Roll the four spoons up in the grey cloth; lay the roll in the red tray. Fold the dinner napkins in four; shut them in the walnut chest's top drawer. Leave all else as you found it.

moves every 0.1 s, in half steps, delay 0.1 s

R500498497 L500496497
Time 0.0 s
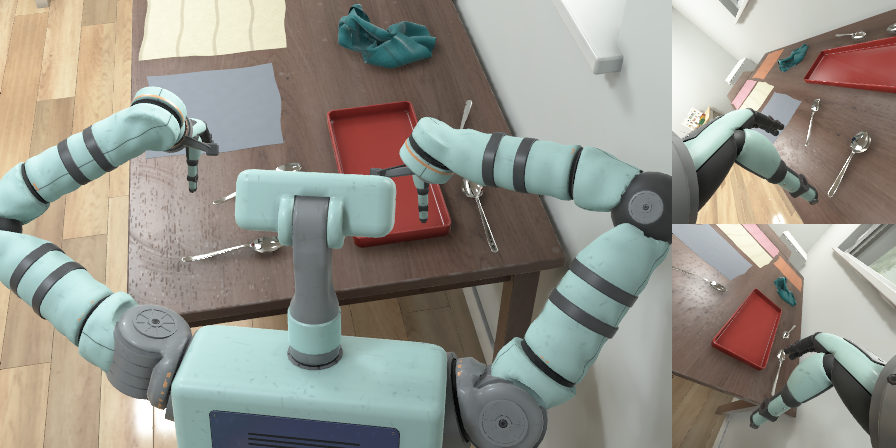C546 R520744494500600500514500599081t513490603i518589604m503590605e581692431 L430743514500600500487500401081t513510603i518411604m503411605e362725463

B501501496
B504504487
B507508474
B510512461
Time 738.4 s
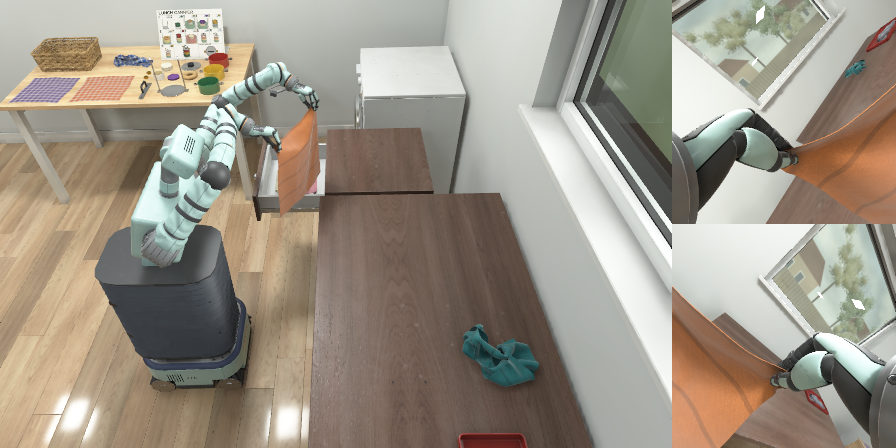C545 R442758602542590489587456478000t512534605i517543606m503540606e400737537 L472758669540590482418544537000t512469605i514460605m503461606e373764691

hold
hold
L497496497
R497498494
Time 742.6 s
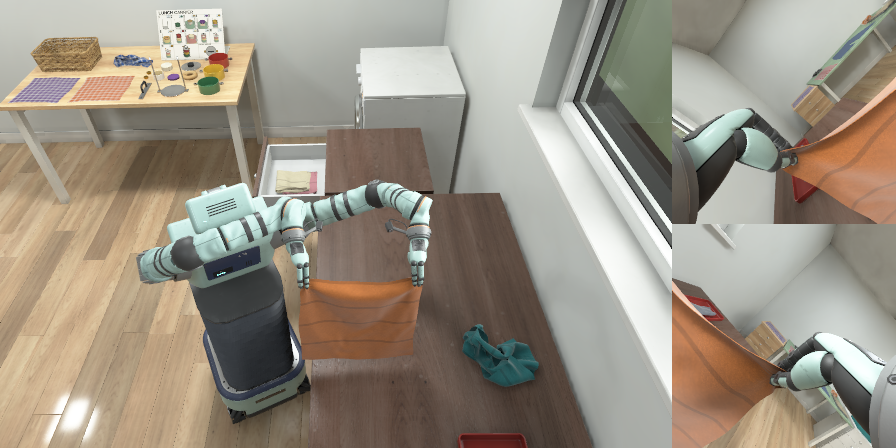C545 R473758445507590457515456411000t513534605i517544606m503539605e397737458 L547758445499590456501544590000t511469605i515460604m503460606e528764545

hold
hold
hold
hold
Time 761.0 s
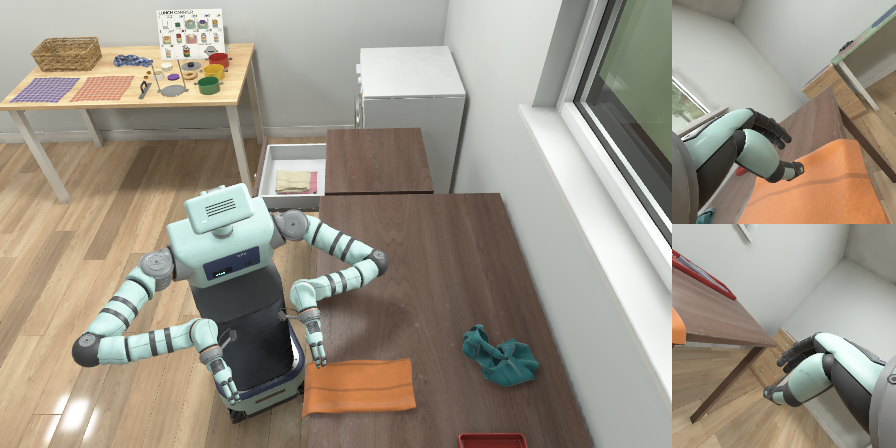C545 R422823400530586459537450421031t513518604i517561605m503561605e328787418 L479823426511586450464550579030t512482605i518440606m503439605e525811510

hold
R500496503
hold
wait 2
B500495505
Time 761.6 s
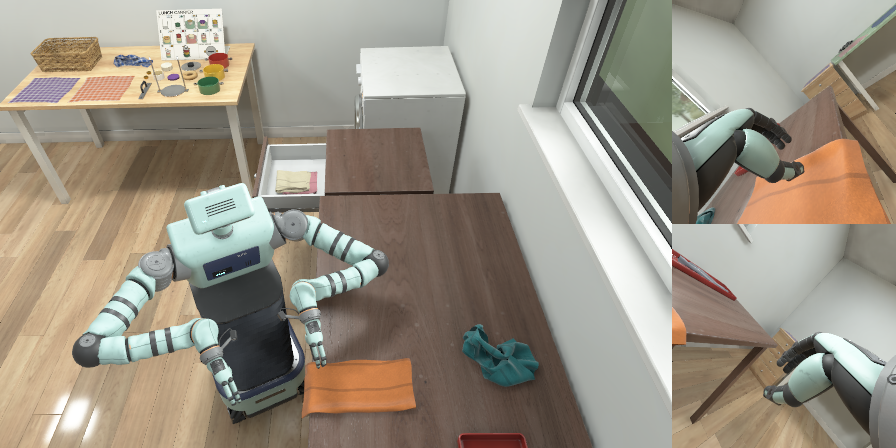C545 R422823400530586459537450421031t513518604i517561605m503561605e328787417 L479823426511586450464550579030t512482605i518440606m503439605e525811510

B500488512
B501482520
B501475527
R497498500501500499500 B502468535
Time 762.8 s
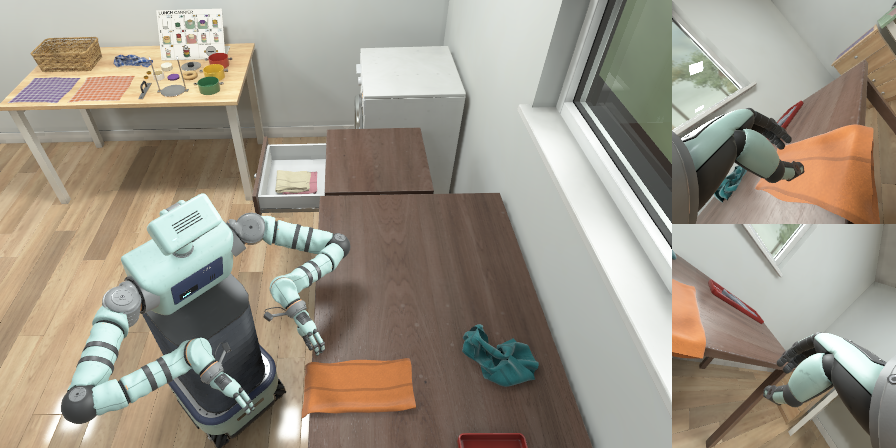C545 R432823392543586473561450439031t513518604i517561605m503561605e338787376 L476823436527586457439550562030t512482605i518440606m503439605e490811531

B506431575
B506430576
B507429577
B507430577
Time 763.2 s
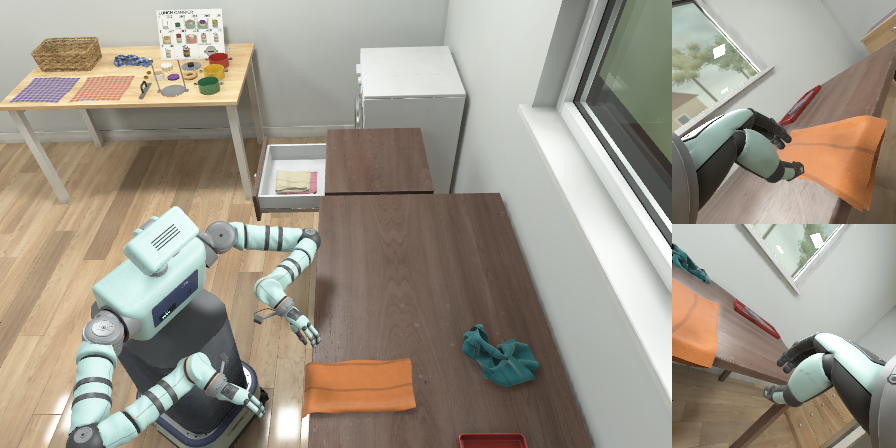C545 R439823389548586483574450454031t513518604i517561605m503561605e351787352 L472823442537586465427550546030t512482605i518440606m503439605e464811537

B506431575
B506432573
B506435570
B505438567
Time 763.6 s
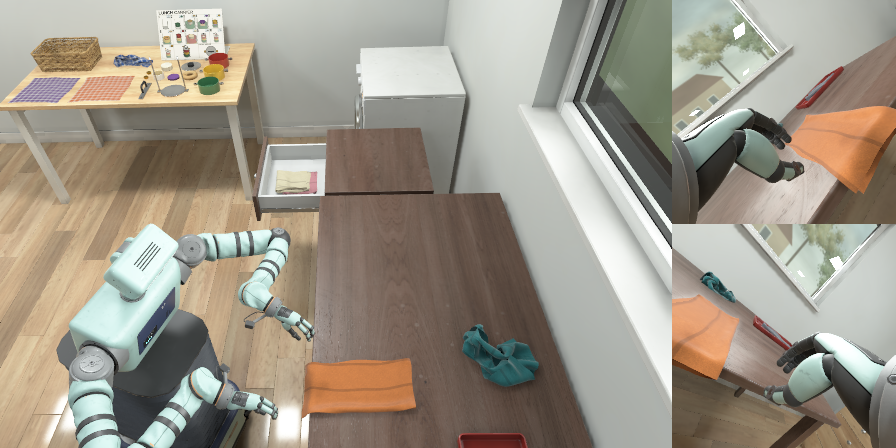C545 R447823387550586495582450473031t513518604i517561605m503561605e370787331 L467823447544586474418550528030t512482605i518440606m503439605e437811538

B505442563
B504446559
B504452553
B503457547
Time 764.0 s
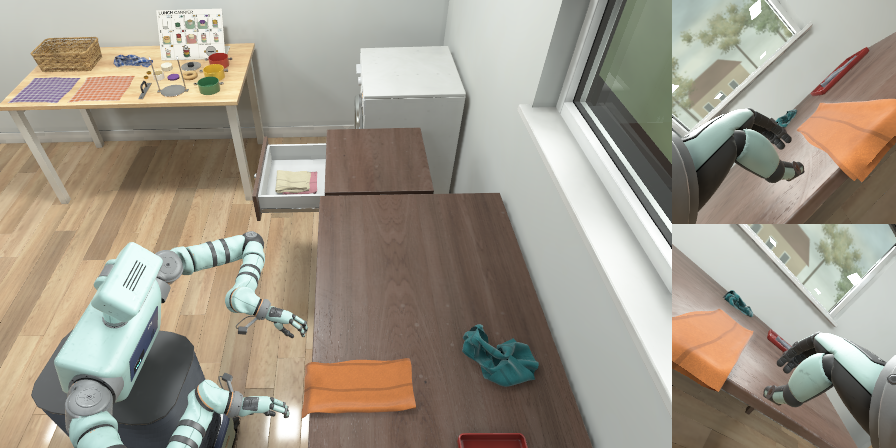C545 R454823388550586505586450489031t513518604i517561605m503561605e390787317 L462823449548586483414550511030t512482605i518440606m503439605e415811533

B502462541
B502468535
B501475527
B501482519
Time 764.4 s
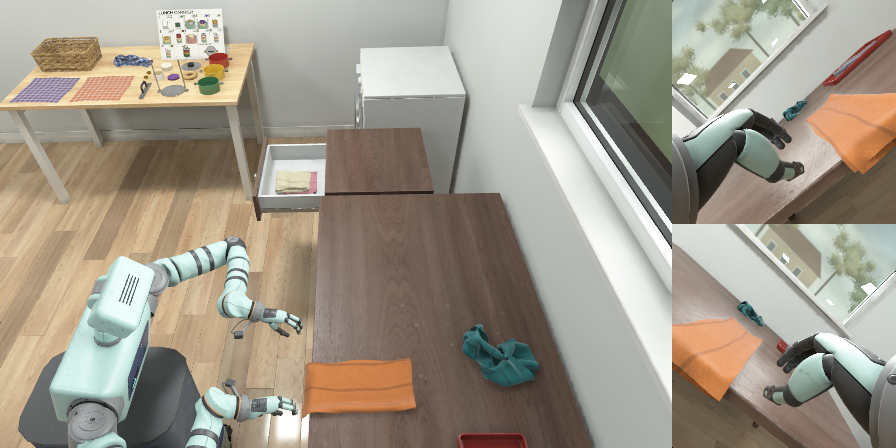C545 R459823389549586511587450501031t513518604i517561605m503561605e404787311 L458823451550586490413550500030t512482605i518440606m503439605e401811528

B501489512
hold
hold
hold
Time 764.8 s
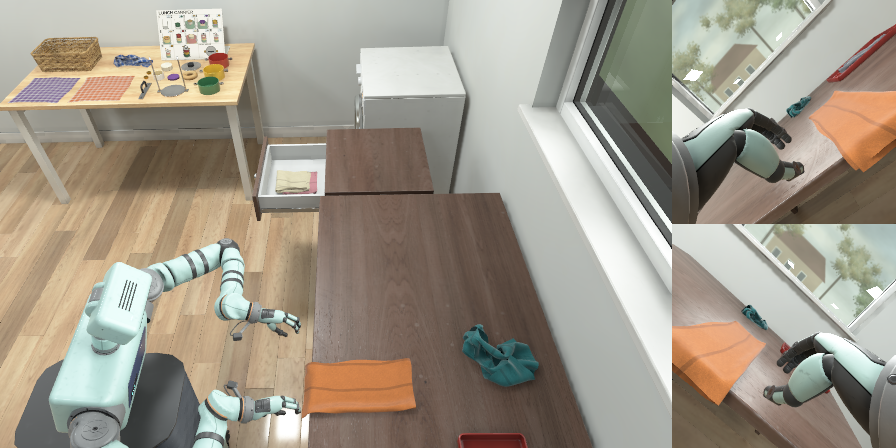C545 R461823389549586513587450504031t513518604i517561605m503561605e409787309 L458823451550586492413550496030t512482605i518440606m503439605e397811526

hold
hold
hold
hold
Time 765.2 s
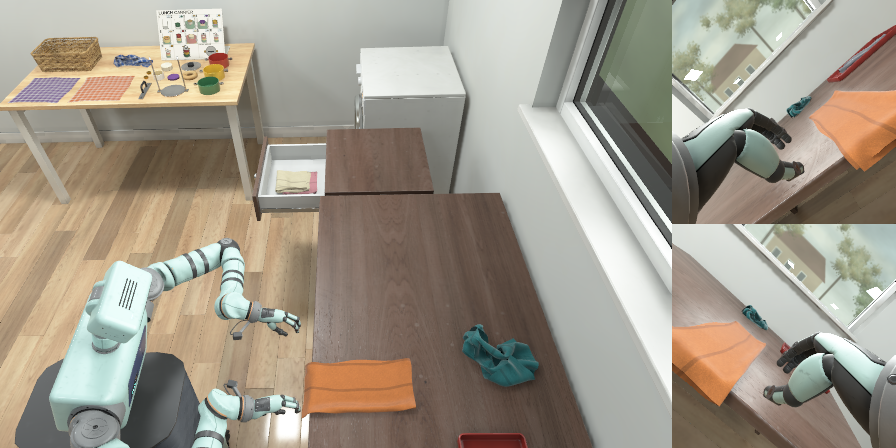C545 R460823389549586513587450504031t513518604i517561605m503561605e409787309 L457823452550586492413550496030t512482605i518440606m503439605e397811526

hold
R494504503501500496500t500497500i500503500m500503500 L496504496498502496500t500502500i500498500m500498500
R492514503501500490500t500492500i500508500m500509500 L495514490498502490500t500507500i500492500m500492500
R489526506502500483500t500489500i500511500m500511500 L494526483498504482500t500512500i500488500m500488500
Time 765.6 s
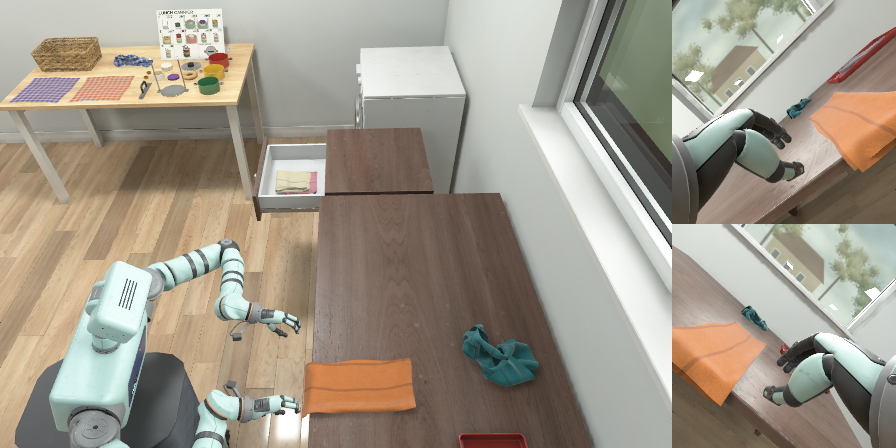C545 R460824390551585514585448504034t513516604i518563605m503562605e409788309 L457824451552585491415552497032t512483605i518439606m503438605e397811526

R485536511506500476500 L492534476497506476500
R481542512507500471500 L490542472496506472500
R481544512506500470500e504566514 L490544472494508471500
R484544512506500470500 L490544472496508469500
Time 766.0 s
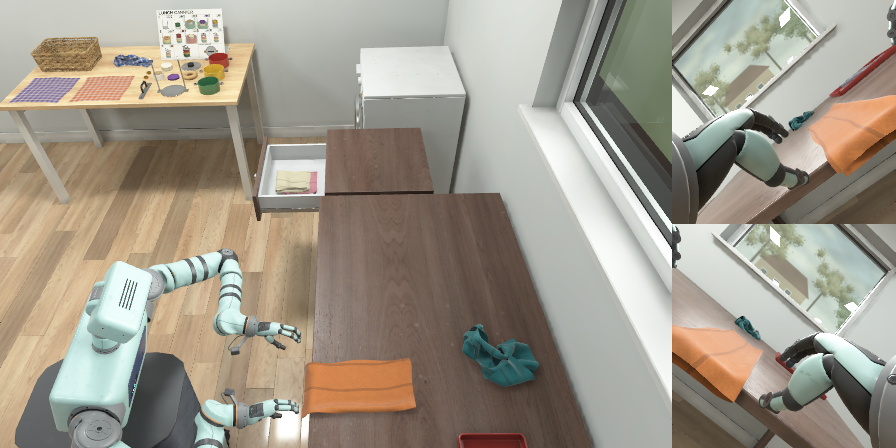C545 R458832392566574516574433502053t513507604i518572605m503572605e410800310 L456832445566574486425567498054t512494605i518428606m503427605e394821524

R487544515506498470500 L493544472496508469500e488540486
R492544517506496470500 L497544473496508469500e492534485
R499542518504496469500 L503540476496508469500
R507540519503494470500 L507538477497508470500
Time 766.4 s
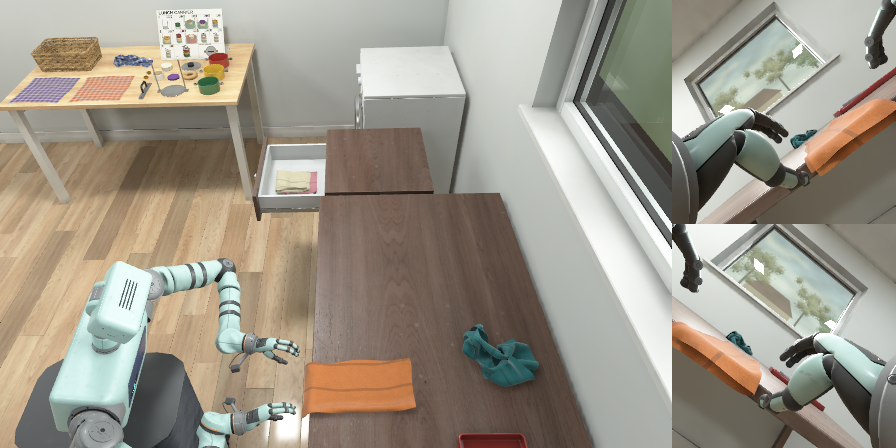C545 R456842396580556520557418500053t513506604i518572605m503572605e410814315 L456842439580556480443582500054t512494605i518427606m503427605e390831521

R511536521504494471500 L512536478496506472500
R515530516504494474500 L516532482497506473500
R522524512502496477500e497532521 L522524488497504476500
R529516507501498482500e498522517 L528514493498502482500
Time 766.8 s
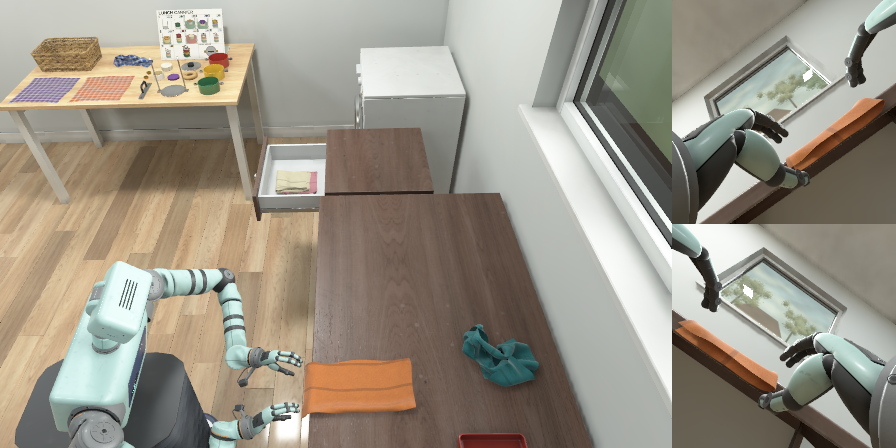C545 R460850400589538525539408500053t513506604i518572605m503572605e410823320 L460850435589538475461592500054t512494605i518427606m503427605e389838516

R531508501499498489500e499516513 L530506497499502489500
R530502500500500494500e498512509 L530502500501500493500
R530498500501500496500 L530500500501500496500
R525498499 L527496500
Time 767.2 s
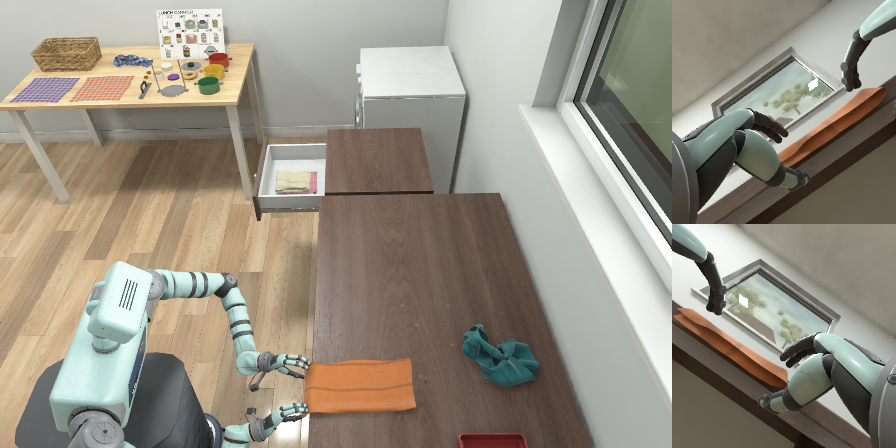C545 R467852400592530525531405500053t513506604i518572605m503572605e409828323 L467852434592530474469595500054t512494605i518427606m503427605e392839512

R521498500 L521496500
R516496501 L516496501
R508496500 L510496501
R503496500 Le507494495
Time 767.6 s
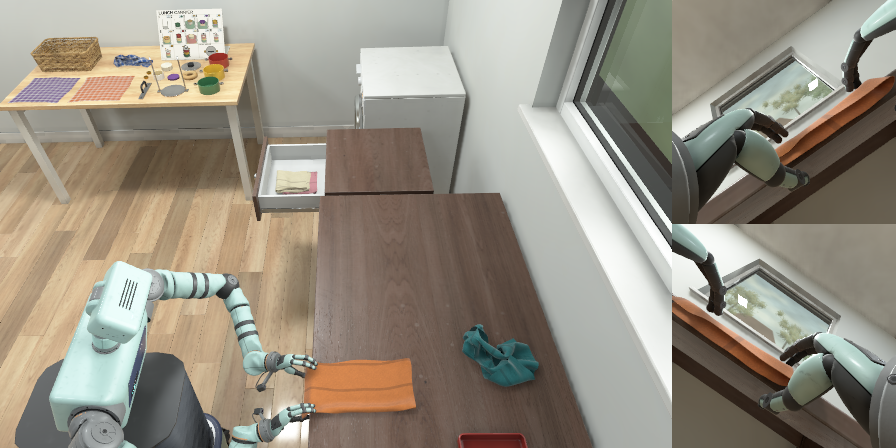C545 R472852400592530526531405500053t513506604i518572605m503572605e410827325 L472852434592530474469595500054t512494605i518427606m503427605e394838510

hold
hold
hold
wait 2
L497498503
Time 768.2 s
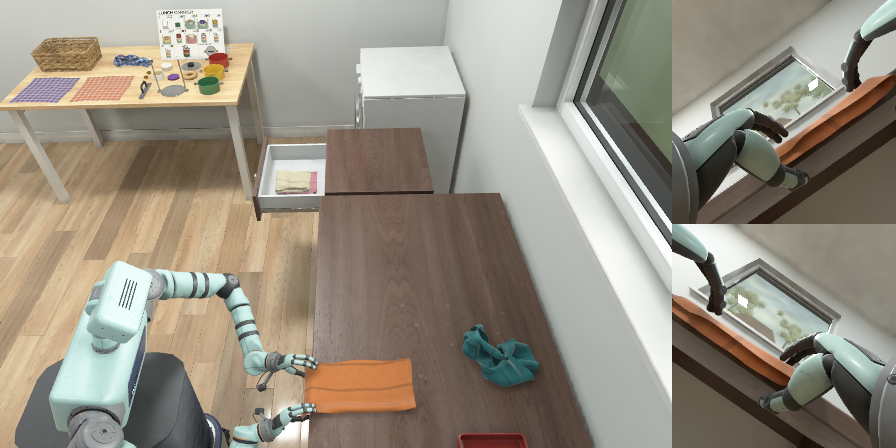C545 R472852400592530526531405500053t513506604i518572605m503572605e410827325 L472852434592530474469595500054t512494605i518427606m503427605e394838510

hold
hold
hold
R496494499500500497500t500506500i500495500m500495500 L497494500498500496500t500495500i500504500m500505500
R493492499500500494500 L494492500500500494500
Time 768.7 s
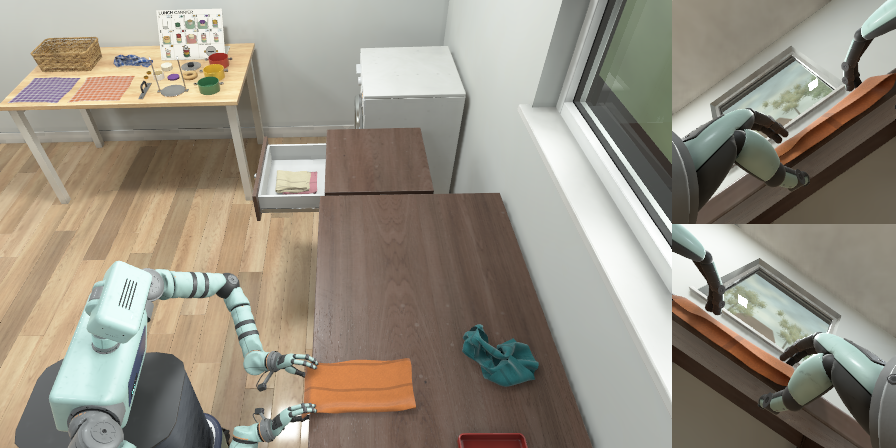C545 R472852400592530526531405500053t513506604i518572605m503572605e410827325 L472852434592530474469595500054t512494605i518427606m503427605e394838510

R492492500498500493500i500495500 L492492500501500493500i500504500m500505500
R493492502500500492500t500505500i500495500m500495500 L492492500501500493500t500496500i500504500m500505500
R494492500i500495500m500495500 L493492499500500494500t500496500i500505500m500505500
R494490500501500496500t500504500i500495500 L494492500498500496500t500496500i500505500m500505500
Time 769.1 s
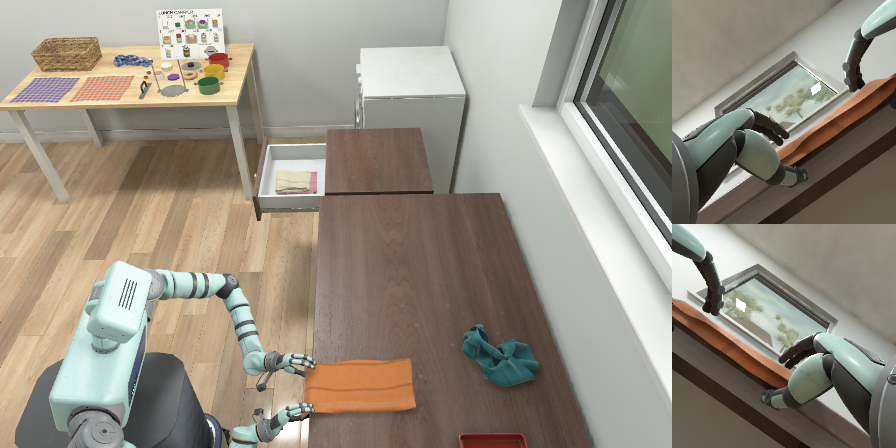C545 R471851400593525526526403500042t513512604i517567605m503567605e410828325 L471851435593526474473596501045t512490605i518432606m503433605e394838510

R494490500500500497500t500504500i500495500m500496500 L494492500t500496500i500505500m500505500
R494492500499500501500t500504500i500495500m500496500 L494492500500500500500t500496500i500506500m500505500
R494492500500500503500t500504500i500495500m500496500 L494492500500500503500t500496500i500506500m500505500
R494492500500500503500t500504500i500495500m500496500 L494492500t500496500i500506500m500505500
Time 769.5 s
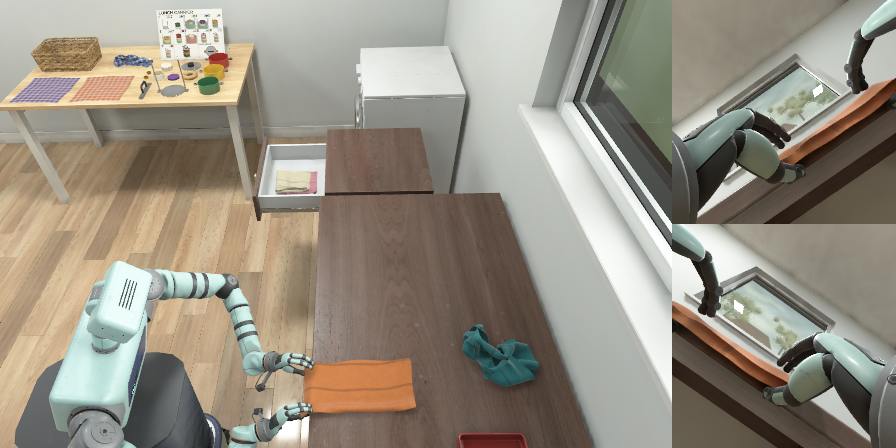C545 R470849400594524525525403500032t513517605i517561605m503561605e409827324 L470850434593524474475597500034t513485605i518438606m503439605e393839510

R496494499500500503500t499504500i500495500m500496500 L496492499500500503500t500495500i500506500m500505500
R496492499500500503500t499504500i500495500m500496500 L496492499500500503500t500495500i500506500m500505500
R494492500500500506500t500505500i500495500m500496500 L494492500500500506500t500495500i500506500m500505500
R494494500500500508500t500505500i500495500m500496500 L494492500500500508500t500495500i500506500m500505500
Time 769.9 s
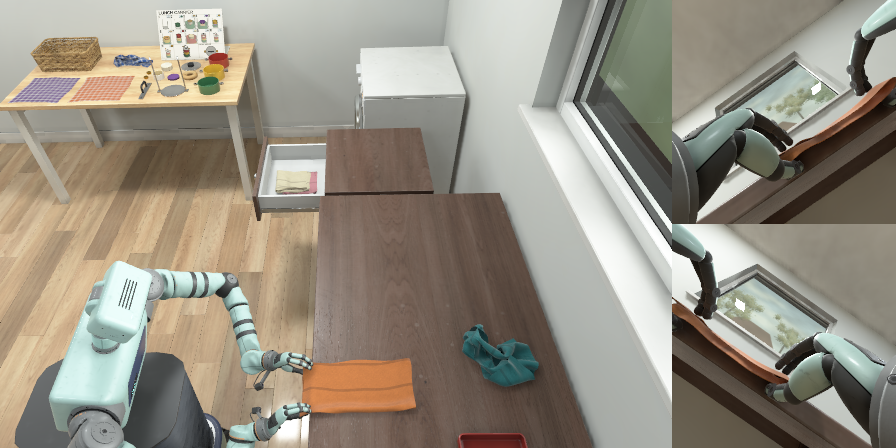C545 R469849400593526526527404500022t513521605i517555605m503556605e409827323 L469849434593527474473596500022t513480605i518446606m503445605e393838511

R494494500500500508500t500505500i500495500m500496500 L494492500500500508500t500495500i500506500m500505500
R494492500500500508500t500505500i500495500m500496500 L494494500500500508500t500495500i500507500m500505500
R494494500499500510500t500505500i500495500m500496500 L496494499499500510500t500494500i500507500m500506500
R494494500499500510500t500505500i500494500m500496500 L496494499499500510500t500494500i500507499m500506500e507490504
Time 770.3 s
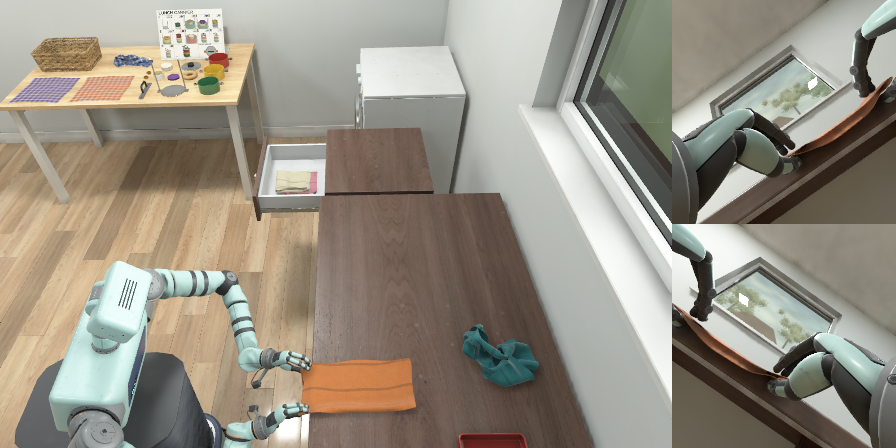C545 R468848400591533526534406500011t513527605i517549605m503552605e409825322 L468848434591533474466594500010t513474605i518453606m503451606e393837513

R497494500500500508500t500505500i500494500m500495500e507488498 L494494500500500508500t500494500i500507498m500506500
R499494499500500508500t500505500i500494499m500495500 L497494500500500508500t500494499m500506499
R497492500500500508500t500505500i500494498m500495500 L499492501500500508500t500493499m500506499
R497490500499500507500t500507499m500495500 L499492501499500507500t500494498m500503499
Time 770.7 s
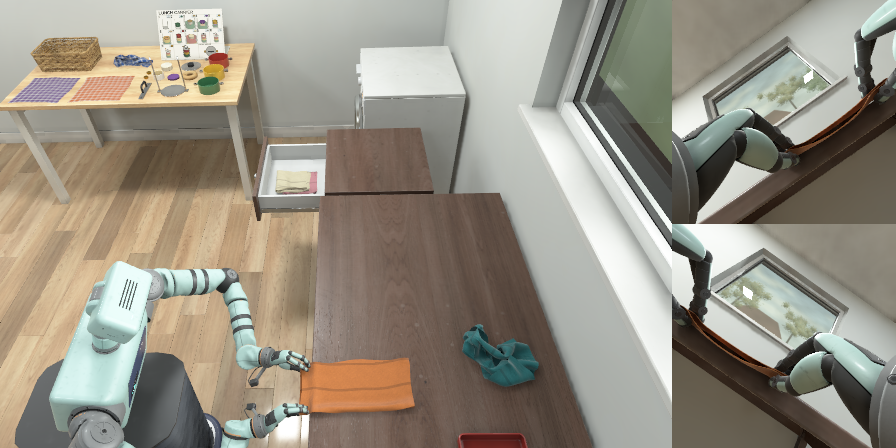C545 R468848400588539526541409500001t513531605i518544606m503546605e410823321 L468848434588539474459591500001t513471605i518458605m503457606e394835514

Rt500507499m500495500 L497494500t501489497i499507498m501503498
Rt500503499i500499500m500494500 L497496500501500501500t501483494i498511495m501505496
Rt500507498i499497499m500498499 Lt501482494i498512495m501506497
Rt500513496i499493498m501497498 L499496499
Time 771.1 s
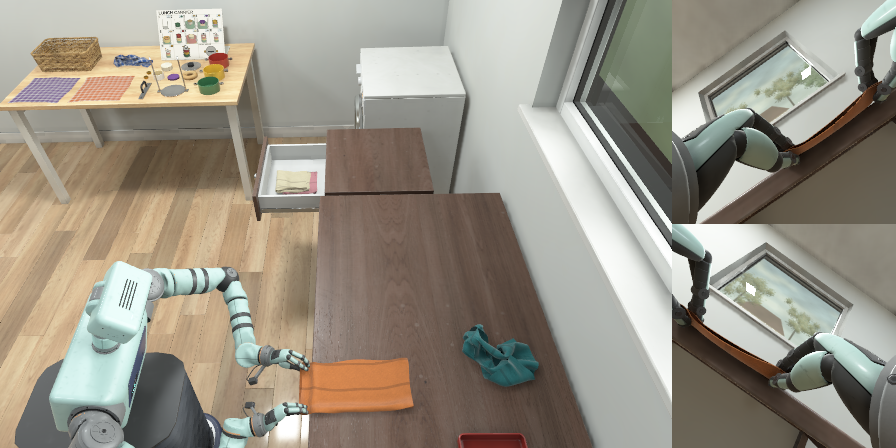C545 R468847400587542525544410500000t513532606i518544606m503542606e410822320 L468847435587542474456590500000t513470605i517458605m503458606e394834514

Rt501518494i499489496m501496497
Rt501519493i499488495
Rm500495497
Rt501519493m500494497
hold
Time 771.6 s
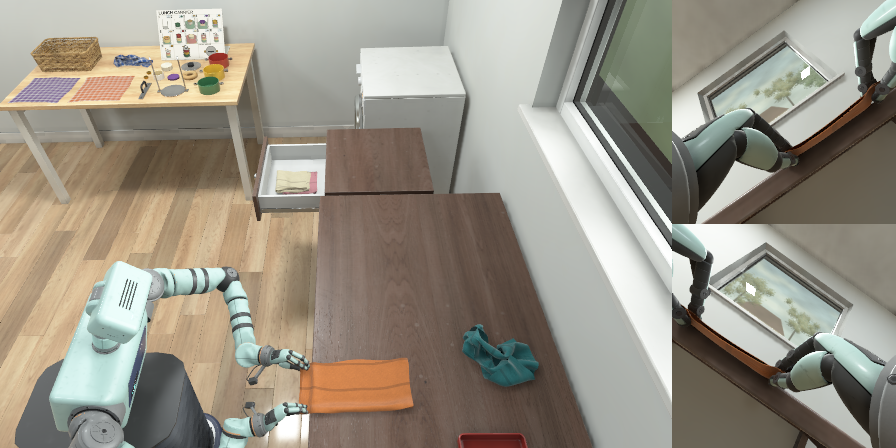C545 R468847400587542525543410500000t514533605i520543606m503542606e410822320 L468847434587542474456590500000t511470605i514459605m504459606e394834514

hold
R497492500501500501500 L499492501499500501500
R499486499502500504500 L499486501499500504500
R500478500499500507500 L500476500500500506500
R500468500500500508500 L500468500500500508500
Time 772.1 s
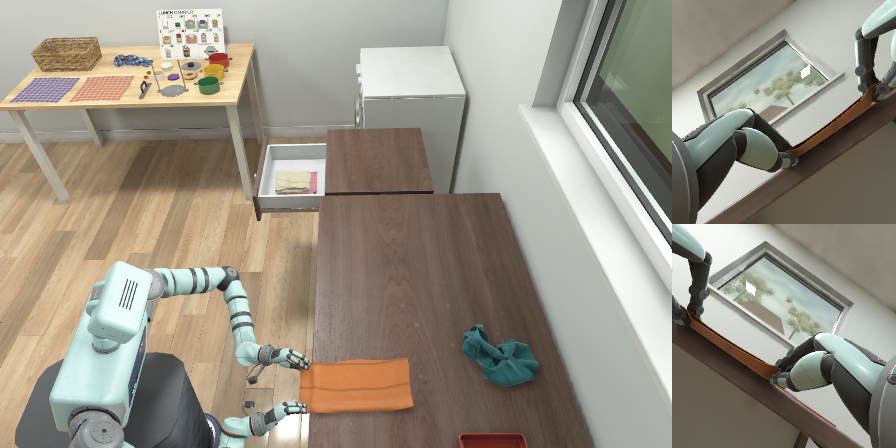C545 R468846400586543526545411500000t514533605i520544606m503542606e410821320 L468846434586544474455589500000t511470605i514459605m504459606e394834515

R500458500501500511500e508468494 L500458500501500511500
R501450501501500514500e510458492 L501450499501500514500
R501444501499500516500e510456492 L503444500499500516500
R503440500498500517500e509454490 L503440500501500517500e523456507
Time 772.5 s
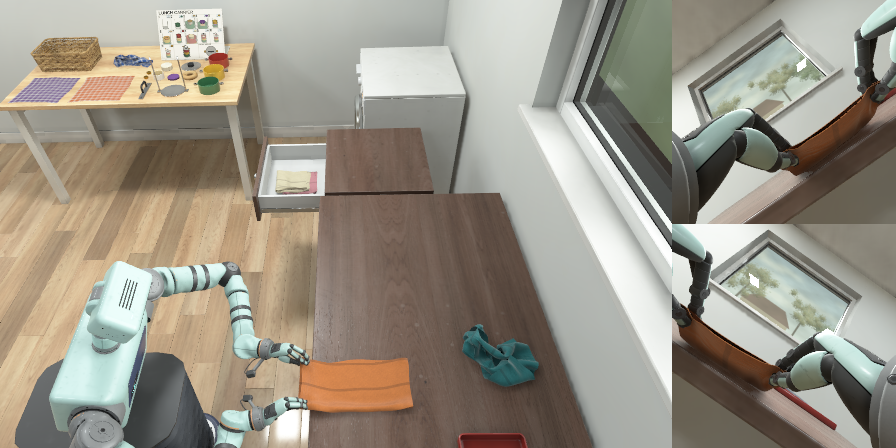C545 R468838401582551526553415500000t514534605i520544606m503541605e412815318 L468838434582551474447585500000t511470605i514459605m504459606e396829516

R507434501501500517500e510450492 L506434500501500517500e526452504
R508428500501500517500e508446494 L508428500501500517500e523450502
R508426500501500517500e507442495 L508426500501500517500e523448499
R508426500501500517500e506440497 L508426500501500517500e524444497
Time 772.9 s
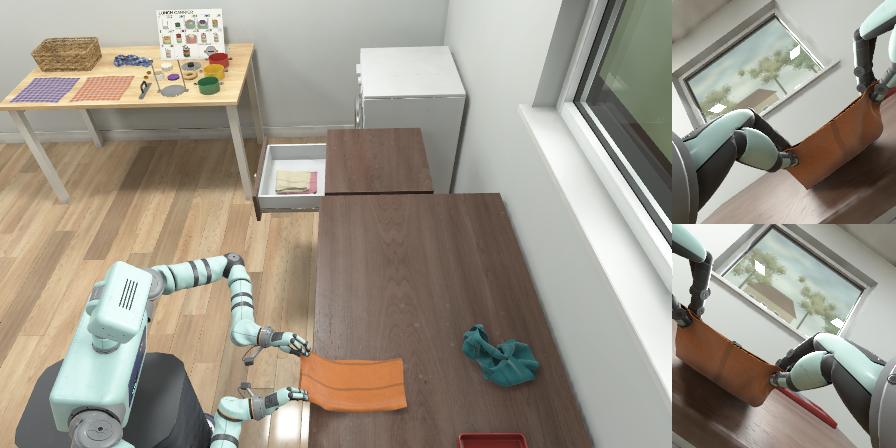C545 R470825401575561526563423500000t514534605i520544606m503541605e413804316 L470825434575561474437577500000t511470605i514459605m504459606e401819518

R510426501499500516500e504442498 L510426501499500518500e522442496
R510424501498500517500e501442501 L511426499498500517500e519440493
R510424501499500518500e500442503 L510426501499500516500e518440492
R510426501501500517500e499444504 L509426502501500517500e515442492
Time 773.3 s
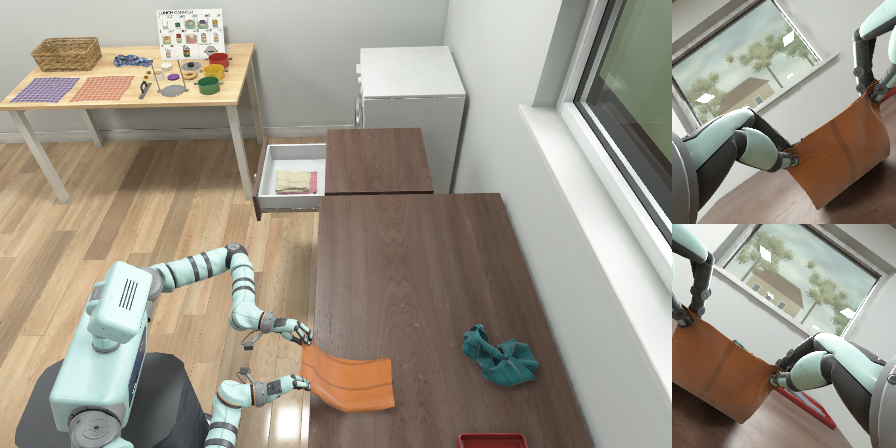C545 R472809401566570526573432500000t514534605i520544606m503541605e414791316 L472809434566571474427568500000t511470605i514459605m504459606e405806517

R511430502499500516500e499450507 L509430502501498517500e514444491
R510430504499498516500e499454510 L510430504499498516500
R509432505501498514500e499458513 L509434505499498516500
R510434507501498514500 L507434507501498514500
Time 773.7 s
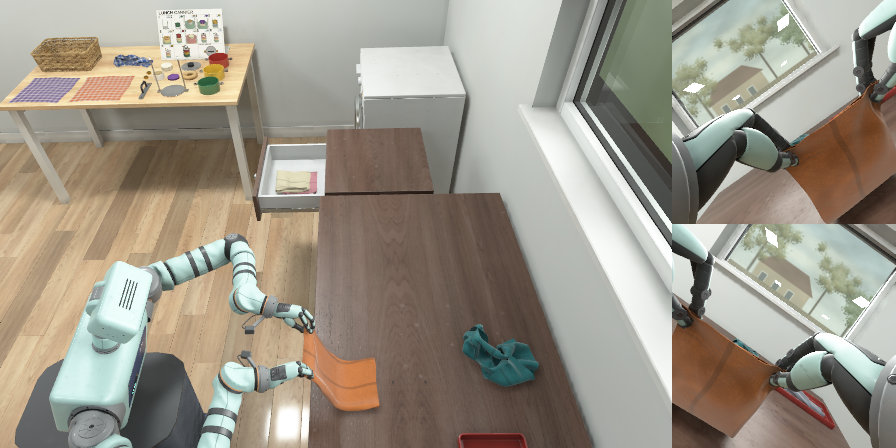C545 R475794401556578526581442501000t514534605i520544606m503541605e414779317 L475794435557578474419558500000t511470605i514459605m504459606e408793515

R510436507501498514500 L507434507501498514500
R510436507499498513500 L507436507498498514500
R512436508498498514500 L507436507498498514500
R510436507499498516500 L509436508501496514500
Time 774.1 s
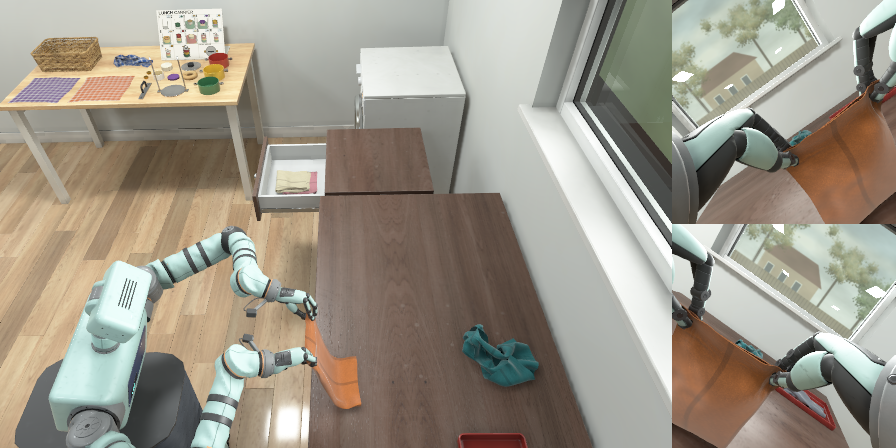C545 R477781403547584527587451502000t514534605i520544606m503541605e413770320 L477781436548584475413549498000t511470605i514459605m504459606e409782512

R510436507501498514500 L507436507501496514500
R509440505501498511500 L506440505501498511500
R507448504500498508500 L506450505500498508500
R506458505499498507500 L504460504499498507500
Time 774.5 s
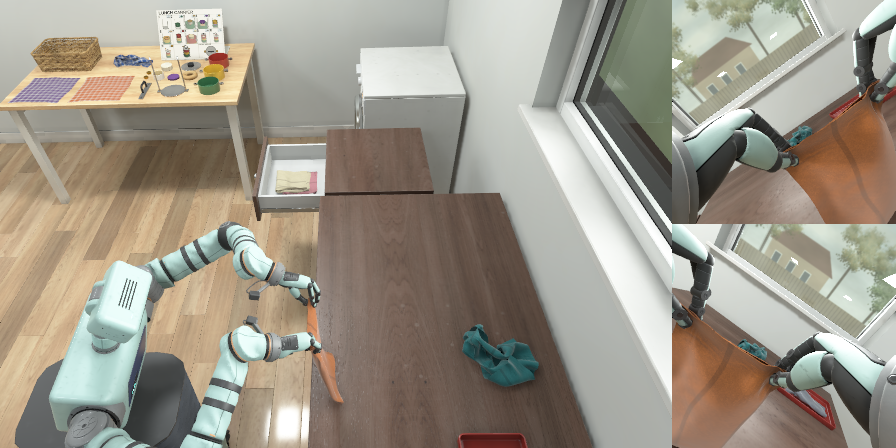C545 R480768404537589527592461503000t514534605i520544606m503541605e414763326 L479768438539589476408539497000t511470605i514459605m504459606e410772507

R503470503500500506500 L503470503500498506500
R501480501500500503500 L500480503500500503500
L497488500499500501500
R497494500500500500500
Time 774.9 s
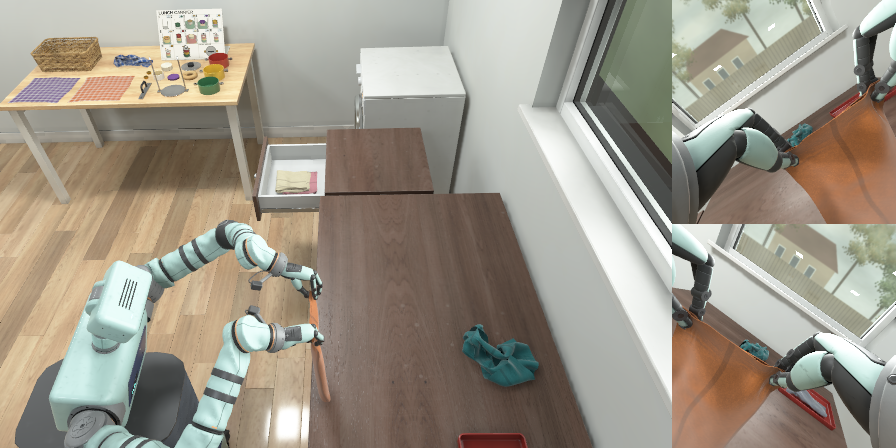C545 R481761405532591528594465504000t514534605i520544606m503541605e414760330 L480762438535591476406535496000t511470605i514459605m504459606e411768504

hold
hold
hold
hold
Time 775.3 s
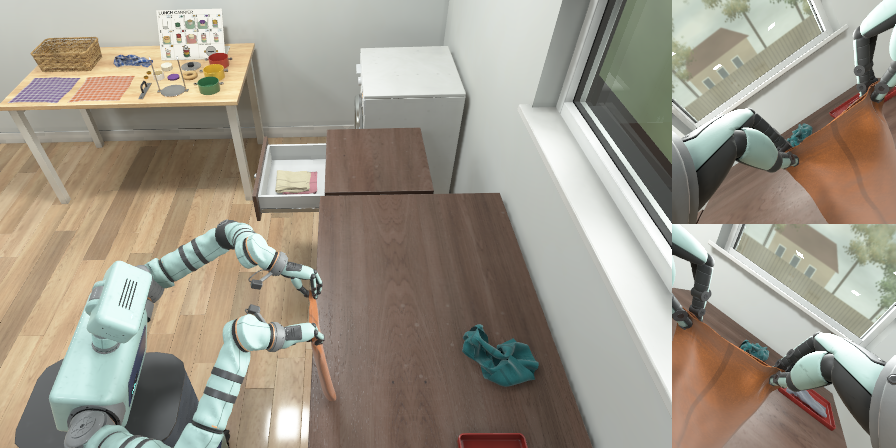C545 R481761405532591528594466504000t514534605i520544606m503541605e414759330 L480761439534591475406534495000t511470605i514459605m504459606e411768504

hold
hold
hold
hold
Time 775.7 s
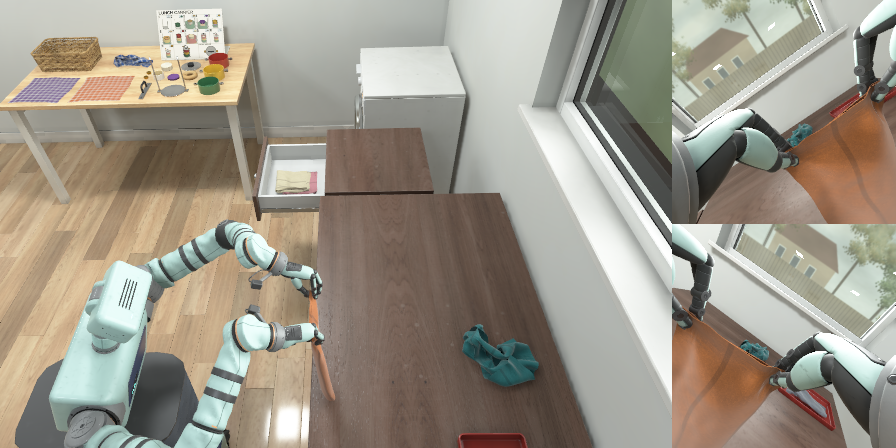C545 R481761405532591528594465504000t514534605i520544606m503541605e414759330 L480761439534591475406534495000t511470605i514459605m504459606e411768504

hold
hold
hold
hold
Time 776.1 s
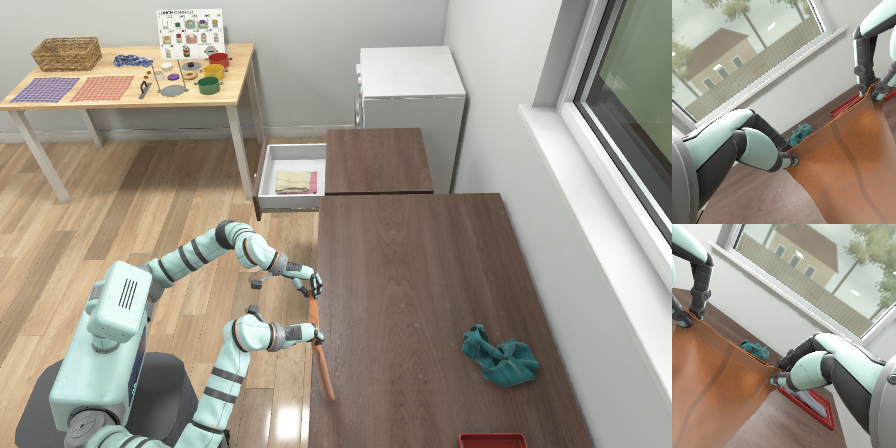C545 R481761405532591528594465504000t514534605i520544606m503541605e414759330 L480761439534591475406534495000t511470605i514459605m504459606e411768504

hold
hold
hold
hold
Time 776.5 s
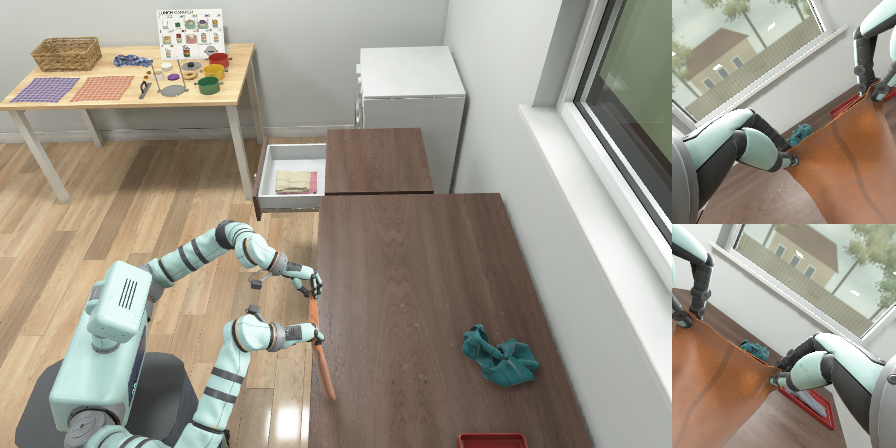C545 R481761405532591528594465504000t514534605i520544606m503541605e414759330 L480761439534591475406534495000t511470605i514459605m504459606e411768504

hold
B500503500
B500507500
B499512500
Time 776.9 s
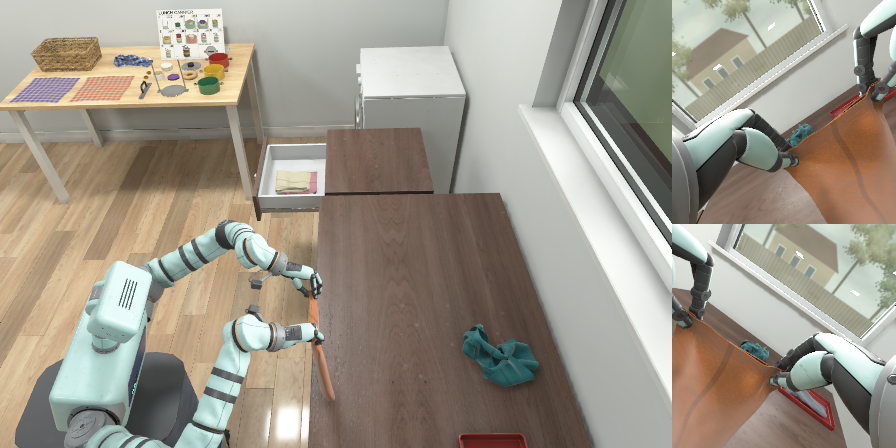C545 R481761405532591528594465504000t514534605i520544606m503541605e414759331 L480761439534591476406534495000t511470605i514459605m504459606e410768505

L497498506500500500500 B499516500
B499520500
B499524500
R499498501 B499527500
